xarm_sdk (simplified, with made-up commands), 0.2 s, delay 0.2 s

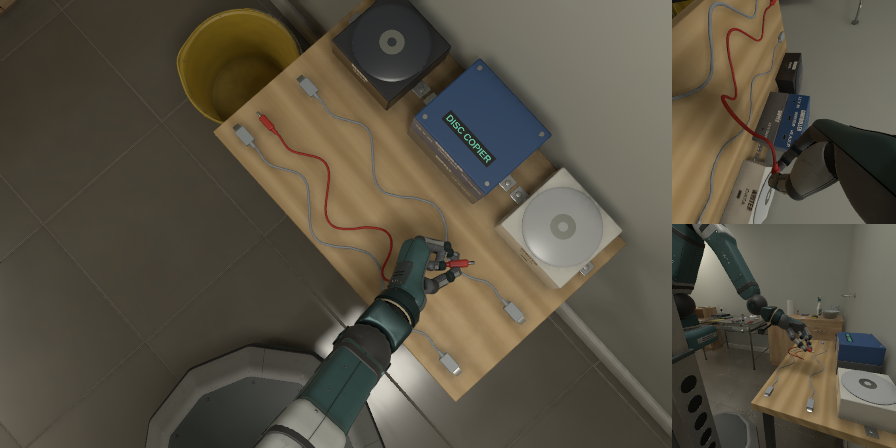R 4 -552 120, -57 -52 -64, 67 -74 0, 1, tips 15 35 124, 16 57 126, 6 45 63. Base. Camera 107 -393 1373, 5 -8 -100, -79 -61 1
arm.set_servo_cartesian([3.8, -551.8, 120.1, -179.9, 50.2, 42.3])
arm.set_gripper_position(6)
arm.move_thumb(15.1, 35.2, 124.2)
arm.move_index(16.1, 56.9, 126.2)
arm.move_middle(6.4, 45.0, 62.5)
base.move(0.0, 0.0, 0.0)

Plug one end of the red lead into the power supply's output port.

arm.set_servo_cartesian([4.2, -552.2, 119.8, -179.8, 50.2, 42.2])
arm.set_gripper_position(0)
arm.move_thumb(17.0, 47.2, 120.3)
arm.move_index(18.2, 43.8, 121.2)
arm.move_middle(6.4, 44.9, 62.4)
base.move(-96.2, -9.0, 11.0)
